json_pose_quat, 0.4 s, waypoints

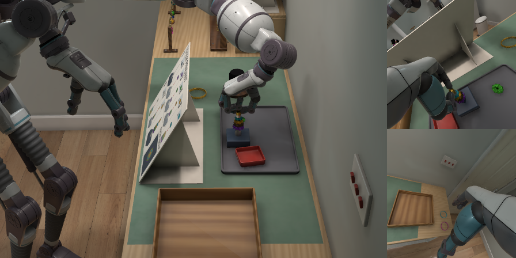R 729 -329 419, 0 0 -100, 100 0 0, 119, tips 21 -14 152, 30 130 154, 6 130 155. L 783 259 114, 1 2 -100, 86 51 2, 1, tips 24 -42 133, 27 -73 135, 9 -54 85. Base. Camera 1518 -1173 1150, -44 70 -56, 85 52 -2
{"right": {"position": [0.729, -0.329, 0.419], "rotation": [0.000, -0.707, -0.707, 0.000], "gripper": 0.119, "thumb": [0.021, -0.014, 0.152], "index": [0.030, 0.130, 0.154], "middle": [0.006, 0.130, 0.155]}, "left": {"position": [0.783, 0.259, 0.114], "rotation": [0.003, -0.497, -0.868, -0.011], "gripper": 0.001, "thumb": [0.024, -0.042, 0.133], "index": [0.027, -0.073, 0.135], "middle": [0.009, -0.054, 0.085]}, "base": [0.000, 0.000, 0.000]}

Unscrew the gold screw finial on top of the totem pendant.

{"right": {"position": [0.729, -0.329, 0.420]}, "left": {"position": [0.787, 0.262, 0.113], "rotation": [-0.001, -0.040, -0.999, -0.004], "gripper": 0.000, "thumb": [0.025, -0.046, 0.132], "index": [0.028, -0.069, 0.134], "middle": [0.009, -0.055, 0.082]}}
